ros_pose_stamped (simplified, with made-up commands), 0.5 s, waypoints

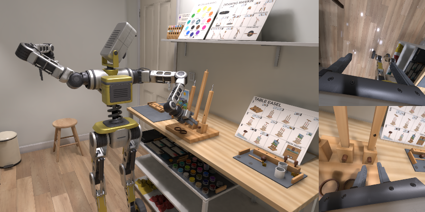R -366 -389 111, -18 -79 -59, -91 -10 41, 30. L 382 315 329, 0 0 -100, 0 -100 0, 110. Base. Camera -1333 499 612, 80 -52 -29, -54 -84 3
right_pose: {position: {x: -0.3658, y: -0.3895, z: 0.1105}, orientation: {x: 0.719, y: -0.528, z: 0.180, w: 0.416}}
right_gripper: {position: 0.0300}
left_pose: {position: {x: 0.3816, y: 0.3145, z: 0.3294}, orientation: {x: -1.000, y: -0.001, z: -0.001, w: 0.000}}
left_gripper: {position: 0.1100}
base: {forward: 0.0000, left: 0.0000, turn_left: 0.000}

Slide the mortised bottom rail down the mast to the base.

right_pose: {position: {x: -0.2408, y: -0.3600, z: 0.1186}, orientation: {x: 0.864, y: -0.426, z: 0.177, w: 0.203}}
right_gripper: {position: 0.0475}
left_pose: {position: {x: 0.3818, y: 0.3146, z: 0.3293}, orientation: {x: -1.000, y: -0.001, z: 0.000, w: 0.000}}
base: {forward: -0.0001, left: 0.0000, turn_left: 0.000}
